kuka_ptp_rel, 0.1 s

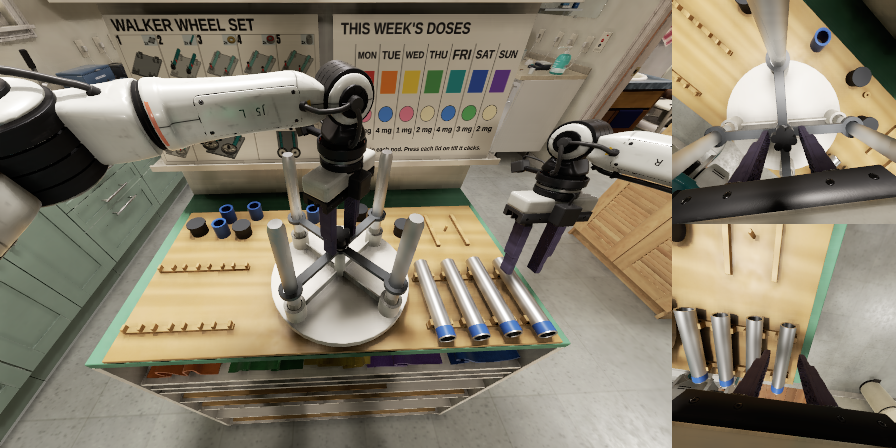R joints 99 60 -107 82 -79 96 20, 437 -416 78, -26 0 -97, 0 -100 0, 50. L joints 101 5 -93 77 -79 90 121, 471 -28 153, 1 0 -100, 76 -64 1, 53. Torso joints 384. Base. Head -3 44. Camera 152 -4 497, 72 -3 -69, -5 -100 0

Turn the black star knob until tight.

L: PTP_REL {A1 0.08, A2 0.00, A3 -0.03, A4 0.03, A5 0.02, A6 -0.06, A7 1.50}
